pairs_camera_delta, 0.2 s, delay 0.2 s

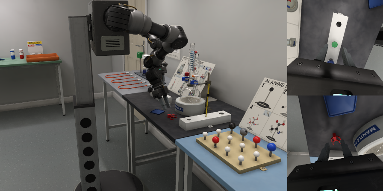R 138 68 1569, 38 93 1, 59 -24 77, 36. L 118 -83 1895, 11 99 6, -92 13 -37, 45. Base. Camera 601, -1 -95 -30

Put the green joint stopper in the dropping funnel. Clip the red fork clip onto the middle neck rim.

R: position x=+7 y=+38 z=+7 rotation rx=+0.4 ry=+0.0 rz=-0.1 grip=-10 | L: position x=+3 y=+39 z=+7 rotation rx=+0.0 ry=+0.4 rz=+0.2 grip=-7 | base forward=+0 left=+0 turn_left=+0.0
